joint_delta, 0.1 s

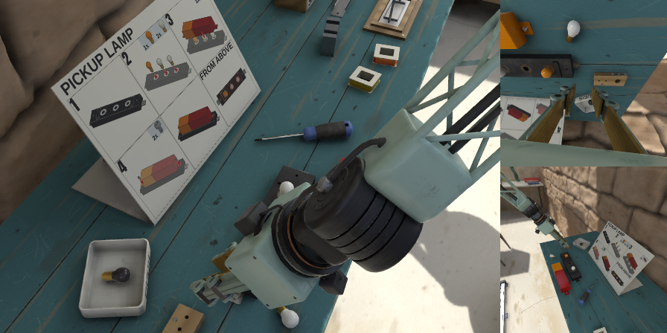R joints -49 64 74 -54 34 -79, 842 693 97, 55 -6 -84, 14 99 2, 42. Torso joints 243. Camera 623 1045 801, 28 -60 -75, -90 -43 0

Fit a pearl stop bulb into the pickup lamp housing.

R466501511516577597500
